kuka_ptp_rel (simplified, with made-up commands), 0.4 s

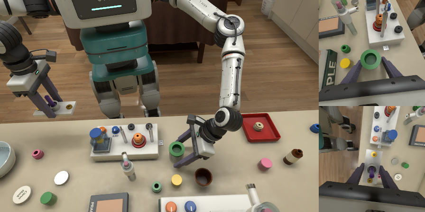R joints 119 63 -119 131 -83 79 -13, 340 -251 208, 0 0 -100, 98 -22 0, 57. L joints 74 30 -102 54 126 -62 87, 540 141 29, -12 -53 -84, -98 22 0, 75. Torso joints 409. Base. Camera 819 29 663, -64 13 -76, 24 97 -4

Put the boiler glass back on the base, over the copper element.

R: GRIP(51.4)
L: PTP_REL {A1 -0.47, A2 -0.21, A3 0.12, A4 -0.48, A5 -0.05, A6 0.12, A7 -0.38}
L: GRIP(50.5)
